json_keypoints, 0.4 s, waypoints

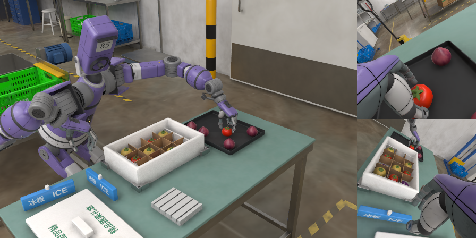R 359 -391 233, 0 1 -100, 62 78 0, 32, tips 15 23 124, 21 70 126, 4 70 126, -13 70 122. L 677 274 39, 0 -10 -100, -97 25 -3, 35, tips 15 -12 124, 15 -81 125, 6 -44 74, -10 -40 66. Base. Camera 1194 -1212 905, -42 79 -46, 89 45 -4
{"right": {"points": [359.0, -391.2, 352.9, 342.7, -411.0, 232.8, 375.2, -370.1, 233.0], "thumb": [15.1, 22.9, 124.5], "index": [21.4, 69.8, 125.8], "middle": [4.0, 70.4, 125.6], "ring": [-13.1, 70.4, 121.8]}, "left": {"points": [676.7, 286.1, 158.8, 650.3, 281.1, 38.6, 704.1, 267.4, 40.2], "thumb": [14.8, -12.0, 124.4], "index": [15.0, -81.4, 125.4], "middle": [6.1, -43.5, 74.1], "ring": [-10.0, -40.2, 65.9]}, "base": [0.0, 0.0, 0.000]}

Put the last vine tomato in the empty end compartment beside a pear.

{"right": {"points": [358.9, -391.5, 352.8, 342.6, -411.3, 232.7, 375.2, -370.3, 232.9], "thumb": [15.3, 22.9, 124.5], "index": [21.3, 69.8, 125.8], "middle": [4.0, 70.5, 125.6], "ring": [-13.1, 70.5, 121.8]}, "left": {"points": [676.2, 286.9, 154.4, 652.8, 281.2, 34.3, 700.9, 268.9, 35.7], "thumb": [14.8, -18.0, 124.4], "index": [15.0, -76.4, 125.5], "middle": [6.1, -43.5, 74.2]}, "base": [-0.1, -0.1, 0.000]}
